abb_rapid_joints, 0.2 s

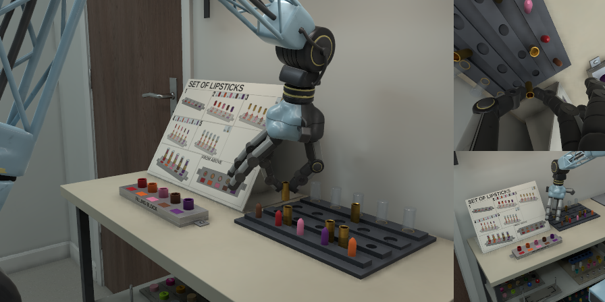R joints 1 17 1 102 12 58 -144, 687 39 74, 6 17 -98, -74 67 7, 9, tips 0 -17 174, 30 110 168, 0 15 177, -30 110 168. Torso joints 249. Camera -8 -517 327, 67 71 -21, 73 -69 0
MoveAbsJ [1.3,16.8,0.6,102.5,11.7,57.7,-143.9], vmax, fine, tool0;
g_MoveTo 8.8;
Set_thumb [0.0,-16.6,174.4];
Set_index [30.3,110.4,167.8];
Set_middle [0.0,15.5,177.1];
Set_ring [-30.3,110.5,167.7];
Set_torso [248.5];

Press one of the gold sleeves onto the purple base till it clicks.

MoveAbsJ [-0.6,12.3,1.5,105.5,11.2,58.8,-140.6], vmax, fine, tool0;
g_MoveTo 0.0;
Set_thumb [0.0,13.8,157.4];
Set_index [30.3,102.4,172.8];
Set_middle [0.0,-32.5,145.1];
Set_ring [-30.3,102.5,172.7];
